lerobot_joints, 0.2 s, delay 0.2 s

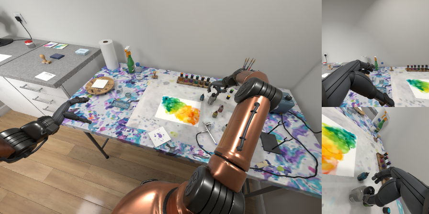R joints 59 46 6 57 24 46 -78, 443 -645 96, 0 0 -100, 100 7 0, 41, tips 13 13 105, 20 66 105, 5 66 105, -8 34 56. L joints -18 19 -26 124 102 49 -99, 479 55 284, 7 -79 -60, -92 18 -35, 81, tips 13 10 103, 18 -89 104, 3 -89 105, -11 -90 102. Torso joints 51. Camera 49 -39 678, 58 -32 -75, -48 -88 0
{"right_j1.pos": 58.8, "right_j2.pos": 45.6, "right_j3.pos": 5.6, "right_j4.pos": 56.6, "right_j5.pos": 24.3, "right_j6.pos": 46.4, "right_j7.pos": -78.5, "right_grip.pos": 51, "right_thumb_x.pos": 12.8, "right_thumb_y.pos": 12.6, "right_thumb_z.pos": 104.6, "right_index_x.pos": 19.9, "right_index_y.pos": 66.1, "right_index_z.pos": 105.0, "right_middle_x.pos": 5.2, "right_middle_y.pos": 66.3, "right_middle_z.pos": 105.0, "right_ring_x.pos": -8.2, "right_ring_y.pos": 33.9, "right_ring_z.pos": 55.5, "left_j1.pos": -18.1, "left_j2.pos": 19.1, "left_j3.pos": -26.5, "left_j4.pos": 123.8, "left_j5.pos": 102.1, "left_j6.pos": 49.4, "left_j7.pos": -98.6, "left_grip.pos": 100, "left_thumb_x.pos": 12.6, "left_thumb_y.pos": 10.3, "left_thumb_z.pos": 103.3, "left_index_x.pos": 17.8, "left_index_y.pos": -89.0, "left_index_z.pos": 104.3, "left_middle_x.pos": 3.3, "left_middle_y.pos": -89.5, "left_middle_z.pos": 105.3, "left_ring_x.pos": -10.6, "left_ring_y.pos": -90.1, "left_ring_z.pos": 102.1, "t1.pos": 50.9}

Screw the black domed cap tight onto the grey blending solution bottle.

{"right_j1.pos": 59.9, "right_j2.pos": 53.6, "right_j3.pos": 8.1, "right_j4.pos": 40.0, "right_j5.pos": 21.1, "right_j6.pos": 63.5, "right_j7.pos": -87.3, "right_grip.pos": 38, "right_thumb_x.pos": 12.8, "right_thumb_y.pos": 20.6, "right_thumb_z.pos": 103.4, "right_index_x.pos": 19.9, "right_index_y.pos": 61.8, "right_index_z.pos": 105.1, "right_middle_x.pos": 5.2, "right_middle_y.pos": 61.4, "right_middle_z.pos": 104.0, "right_ring_x.pos": -8.2, "right_ring_y.pos": 33.9, "right_ring_z.pos": 54.5, "left_j1.pos": -18.1, "left_j2.pos": 19.1, "left_j3.pos": -26.5, "left_j4.pos": 123.9, "left_j5.pos": 102.1, "left_j6.pos": 49.4, "left_j7.pos": -98.6, "left_grip.pos": 100, "left_thumb_x.pos": 12.6, "left_thumb_y.pos": 10.3, "left_thumb_z.pos": 103.3, "left_index_x.pos": 17.8, "left_index_y.pos": -89.0, "left_index_z.pos": 104.3, "left_middle_x.pos": 3.3, "left_middle_y.pos": -89.5, "left_middle_z.pos": 105.3, "left_ring_x.pos": -10.6, "left_ring_y.pos": -90.1, "left_ring_z.pos": 102.1, "t1.pos": 50.9}
